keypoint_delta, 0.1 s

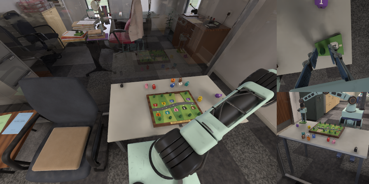R 703 645 374, 0 100 0, 98 0 21, 38. Base. Camera 1411, 0 77 64, 100 0 0

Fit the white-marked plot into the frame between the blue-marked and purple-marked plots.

R500500500527500506472500494 B500500500
